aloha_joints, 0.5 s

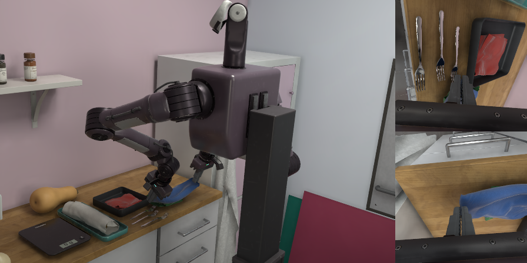R joints -27 3 10 119 -26 -69 20, 388 -260 966, 38 -1 -93, 1 100 0, 2. L joints 70 19 -119 105 -41 -58 70, 401 9 953, 53 -10 -84, 84 2 53, 2. Torso joints 940. Base. Camera -739 1156 1708, 60 -75 -27, -77 -64 6
[1.217, 0.331, -2.083, 1.831, -0.719, -1.013, 1.229, 0.02, -0.469, 0.052, 0.171, 2.083, -0.445, -1.202, 0.350, 0.02, 0.940, 0.000, 0.000, 0.000]

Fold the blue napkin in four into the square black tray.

[1.209, 0.336, -2.076, 1.847, -0.735, -1.029, 1.238, 0.02, -0.491, 0.051, 0.173, 2.101, -0.445, -1.199, 0.351, 0.03, 0.940, 0.000, 0.000, 0.000]
